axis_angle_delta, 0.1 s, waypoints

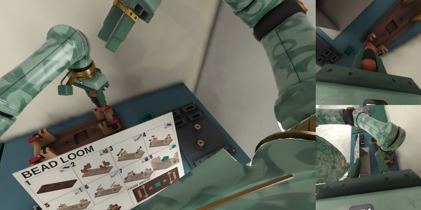R 414 -100 468, 0 71 -70, 100 0 0, 44. L 497 -24 232, 0 0 -100, 82 57 0, 29. Base. Head -31 50. Camera 106 -39 608, 55 -32 -77, -51 -86 0

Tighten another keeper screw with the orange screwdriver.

right position: 0.0 0.0 0.0; rotation: -0.51 0.45 -0.73 0.2
left position: 0.0 0.0 -0.1; rotation: 0.00 0.00 -1.00 18.3; gripper: 1.9
base: 0.0 0.0 0.0
head: -1.0 -0.9
